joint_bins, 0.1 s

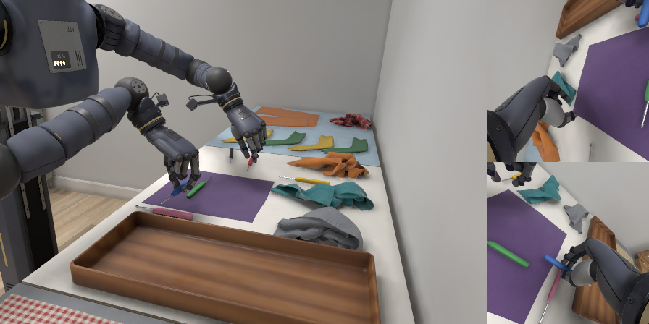R joints 44 30 -68 124 18 -98 72, 452 -68 73, 0 0 -100, 100 0 0, 8, tips 15 35 124, 24 59 125, 6 58 125, -10 43 55, -22 41 51. L joints 54 45 -68 111 37 -64 19, 552 151 83, 19 22 -96, -76 65 0, 10, tips 15 -29 125, 15 -65 125, 7 -43 75, -10 -40 66, -21 -39 59. Torso joints 657. Base. Camera 781 -744 401, -25 91 -34, 96 28 4

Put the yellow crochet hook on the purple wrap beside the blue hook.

129 118 126 121 125 126 129 0 128 128 128 128 128 128 128 128 128 128 128 128 128 128 128 132 130 127 117 144 141 103 26 128 128 128 128 128 128 128 128 128 128 128 128 128 128 128 128 128 128 128
